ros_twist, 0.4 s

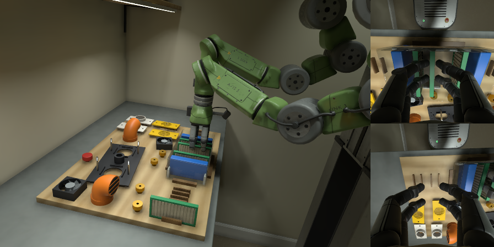R 410 -197 138, 0 0 -100, 3 100 0, 29, tips 18 -22 146, 18 23 147, -18 23 147, -18 -23 146. L 399 -20 85, -3 -2 -100, 3 100 -2, 11, tips 18 14 147, 18 -13 146, -18 -13 146, -18 14 146. Base. Camera 352 730 473, 12 -91 -39, -98 -17 10

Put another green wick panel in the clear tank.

right_twist: {linear: {x: 0.000, y: 0.000, z: 0.000}, angular: {x: 0.00, y: 0.00, z: 0.00}}
right_gripper: {position: 0.029}
right_thumb: {thumb_x: 0.000, thumb_y: 0.000, thumb_z: 0.000}
right_index: {index_x: 0.000, index_y: 0.000, index_z: 0.000}
right_middle: {middle_x: 0.000, middle_y: 0.000, middle_z: 0.000}
right_ring: {ring_x: 0.000, ring_y: 0.000, ring_z: 0.000}
left_twist: {linear: {x: -0.001, y: -0.001, z: 0.001}, angular: {x: 0.00, y: 0.00, z: 0.00}}
left_gripper: {position: 0.020}
left_thumb: {thumb_x: 0.000, thumb_y: 0.004, thumb_z: 0.000}
left_index: {index_x: 0.000, index_y: -0.005, index_z: -0.001}
left_middle: {middle_x: 0.000, middle_y: -0.005, middle_z: 0.000}
left_ring: {ring_x: 0.000, ring_y: 0.004, ring_z: 0.000}
cmd_vel: {linear: {x: 0.000, y: 0.000}, angular: {z: 0.000}}
